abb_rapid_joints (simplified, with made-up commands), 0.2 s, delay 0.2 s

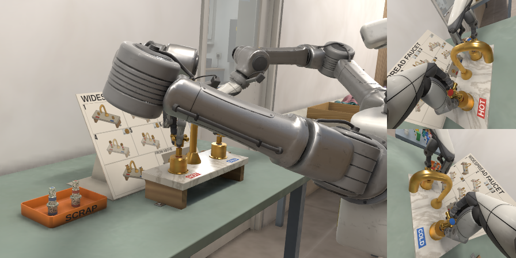R joints 106 68 -87 105 -75 55 -164, 561 -97 162, -4 -3 -100, 72 69 -5, 16, tips 15 31 134, 26 64 135, 7 62 135, -11 47 60. L joints 100 69 -79 105 -78 59 -165, 560 107 163, -4 3 -100, -71 70 5, 16, tips 15 -31 134, 25 -65 135, 7 -63 135, -11 -47 60. Torso joints 555. Base. Camera -112 996 428, 56 -80 -21, -81 -58 5
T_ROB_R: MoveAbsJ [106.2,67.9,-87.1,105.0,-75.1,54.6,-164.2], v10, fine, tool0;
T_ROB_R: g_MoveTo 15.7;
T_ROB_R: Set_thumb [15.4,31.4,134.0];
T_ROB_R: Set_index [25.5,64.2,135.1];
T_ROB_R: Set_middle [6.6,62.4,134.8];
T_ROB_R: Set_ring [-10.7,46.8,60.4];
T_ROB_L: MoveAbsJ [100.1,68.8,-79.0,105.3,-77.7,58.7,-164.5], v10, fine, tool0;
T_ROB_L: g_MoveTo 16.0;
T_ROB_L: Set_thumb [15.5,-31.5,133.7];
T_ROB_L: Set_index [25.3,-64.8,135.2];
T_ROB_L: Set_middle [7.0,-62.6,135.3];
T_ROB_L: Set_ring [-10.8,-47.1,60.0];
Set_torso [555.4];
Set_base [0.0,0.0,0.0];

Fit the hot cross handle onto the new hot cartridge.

T_ROB_R: MoveAbsJ [106.2,67.7,-87.8,105.8,-77.5,54.1,-160.8], v20, fine, tool0;
T_ROB_R: g_MoveTo 0.8;
T_ROB_R: Set_thumb [14.4,48.4,129.0];
T_ROB_R: Set_index [23.9,54.8,132.1];
T_ROB_R: Set_middle [5.9,56.4,132.0];
T_ROB_R: Set_ring [-10.7,46.1,60.8];
T_ROB_L: MoveAbsJ [101.0,68.8,-80.8,106.3,-79.7,57.8,-160.6], v40, fine, tool0;
T_ROB_L: g_MoveTo 1.4;
T_ROB_L: Set_thumb [14.5,-47.5,128.7];
T_ROB_L: Set_index [24.1,-57.5,132.8];
T_ROB_L: Set_middle [6.3,-55.2,132.0];
T_ROB_L: Set_ring [-10.8,-46.5,60.4];
Set_base [-0.1,-0.1,0.0];
